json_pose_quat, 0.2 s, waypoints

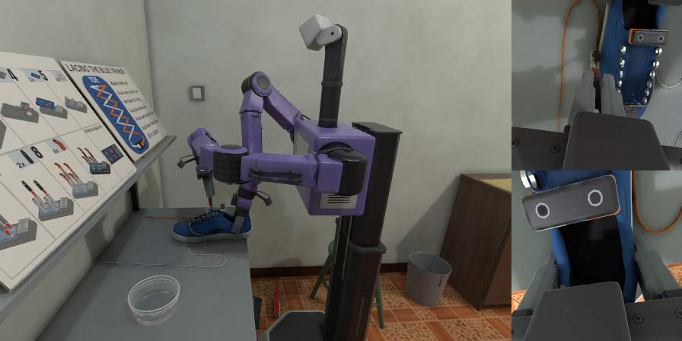R 349 -43 43, 29 1 -96, 1 -100 -1, 73. L 451 -98 149, -16 4 -99, 9 100 3, 9. Base. Camera 321 885 567, -4 -95 -31, -100 4 2
{"right": {"position": [0.349, -0.043, 0.043], "rotation": [0.006, -0.990, -0.005, -0.144], "gripper": 0.073}, "left": {"position": [0.451, -0.098, 0.149], "rotation": [0.079, -0.046, -0.996, -0.016], "gripper": 0.009}, "base": [0.000, 0.000, 0.000]}

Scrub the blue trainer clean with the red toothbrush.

{"right": {"position": [0.350, -0.046, 0.037], "rotation": [-0.001, -0.990, 0.005, -0.138], "gripper": 0.063}, "left": {"position": [0.495, -0.095, 0.149], "rotation": [0.043, 0.017, -0.999, -0.027], "gripper": 0.000}}
